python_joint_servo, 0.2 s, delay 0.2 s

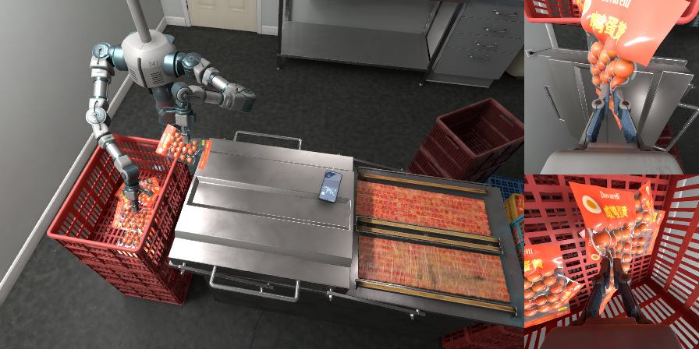R joints 72 -5 -101 43 -121 55 -28, 649 40 762, 42 0 -91, 91 0 42, 5. L joints 82 62 -48 117 85 -110 138, 457 324 1148, 32 1 -95, -95 2 -32, 5. Torso joints 372. Base. Camera 1338 819 2268, -56 -10 -82, -18 98 0
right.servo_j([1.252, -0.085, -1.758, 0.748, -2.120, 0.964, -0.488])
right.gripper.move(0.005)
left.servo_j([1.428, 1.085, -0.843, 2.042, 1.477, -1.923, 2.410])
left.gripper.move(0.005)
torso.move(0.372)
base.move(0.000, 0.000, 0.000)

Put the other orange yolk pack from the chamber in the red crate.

right.servo_j([1.175, -0.121, -1.787, 0.661, -2.154, 0.888, -0.481])
right.gripper.move(0.003)
left.servo_j([1.428, 1.085, -0.842, 2.042, 1.477, -1.922, 2.410])
left.gripper.move(0.004)
